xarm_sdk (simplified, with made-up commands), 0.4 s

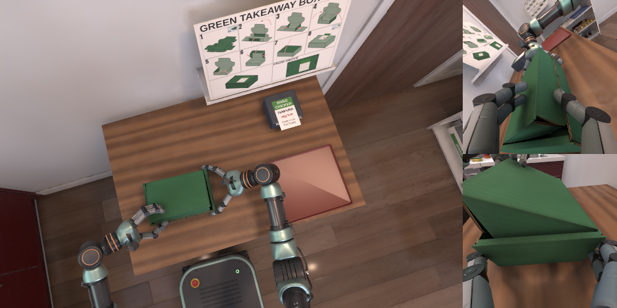R 542 -105 39, 4 86 -52, 100 -4 0, 126, tips 0 -83 140, 12 85 139, -12 82 142. L 490 65 111, 25 -92 -30, -74 1 -67, 41, tips 0 31 145, 12 -27 146, -12 -29 147. Base. Camera 423 -159 1147, 20 -5 -98, -25 -97 0
right.set_servo_cartesian([541.9, -105.3, 39.5, -180.0, -59.0, 87.6])
right.set_gripper_position(850)
right.move_thumb(0.0, -82.7, 140.2)
right.move_index(11.5, 84.7, 138.8)
right.move_middle(-11.5, 81.7, 141.8)
left.set_servo_cartesian([489.7, 64.7, 111.0, -114.1, -43.0, -147.6])
left.set_gripper_position(277)
left.move_thumb(0.0, 30.5, 145.3)
left.move_index(11.5, -26.7, 146.3)
left.move_middle(-11.5, -28.7, 146.6)
base.move(0.0, 0.0, 0.0)

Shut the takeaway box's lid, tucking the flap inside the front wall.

right.set_servo_cartesian([541.7, -105.6, 39.5, -180.0, -59.0, 87.8])
right.move_thumb(0.0, -68.6, 146.3)
right.move_index(11.5, 81.3, 140.4)
right.move_middle(-11.5, 60.6, 149.2)
left.set_servo_cartesian([474.6, 62.1, 107.2, -132.5, -51.6, -131.2])
left.set_gripper_position(291)
left.move_thumb(0.0, 32.2, 144.3)
left.move_index(11.5, -29.0, 146.3)
left.move_middle(-11.5, -30.8, 146.0)
base.move(-0.2, 0.2, 0.0)
